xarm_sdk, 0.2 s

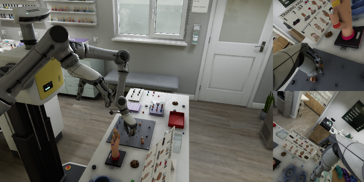R 514 -259 573, 0 0 -100, 100 0 0, 104, tips 9 -10 133, 25 112 135, 7 113 135, -11 113 131. L 533 154 41, 0 0 -100, -85 53 0, 10, tips 16 -35 135, 25 -60 135, 7 -63 136, -11 -45 65. Base. Camera 811 -812 951, -20 85 -49, 97 24 1
right.set_servo_cartesian([514.4, -259.0, 572.6, -179.9, 0.0, 90.0])
right.set_gripper_position(850)
right.move_thumb(8.8, -10.0, 133.1)
right.move_index(24.9, 112.2, 134.9)
right.move_middle(6.5, 112.7, 135.3)
right.move_ring(-11.4, 113.1, 131.3)
left.set_servo_cartesian([532.8, 154.2, 41.3, 179.8, 0.2, -122.1])
left.set_gripper_position(79)
left.move_thumb(16.0, -35.3, 134.5)
left.move_index(25.4, -59.6, 135.3)
left.move_middle(7.1, -62.7, 135.6)
left.move_ring(-10.7, -44.6, 65.3)
base.move(0.0, 0.0, 0.0)

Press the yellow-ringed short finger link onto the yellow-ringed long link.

right.set_servo_cartesian([514.3, -259.1, 572.7, -179.9, -0.1, 90.0])
left.set_servo_cartesian([532.8, 153.8, 50.5, 179.7, 0.1, -122.2])
left.set_gripper_position(0)
left.move_thumb(16.7, -41.1, 133.3)
left.move_index(25.7, -57.4, 134.4)
left.move_middle(6.7, -59.0, 134.6)
left.move_ring(-10.6, -44.5, 65.3)
base.move(0.0, -0.1, 0.0)
